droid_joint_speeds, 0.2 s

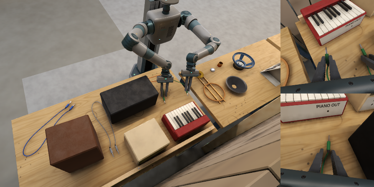R joints -56 139 40 120 -119 60 108, 658 -318 20, 52 -21 -83, -37 -93 0, 28. L joints 92 3 -82 82 -118 79 57, 729 -153 97, 51 -22 -83, -40 -92 0, 12. Torso joints 594. Base. Camera 1174 -907 1168, -45 30 -84, 46 89 8

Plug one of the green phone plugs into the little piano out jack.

[0.00, 0.00, 0.00, -0.02, 0.01, -0.01, -0.01, 1.00, 0.00, 0.00, 0.00, 0.00, 0.00, 0.00, 0.00, 1.00, 0.000, 0.000, 0.000, 0.00]
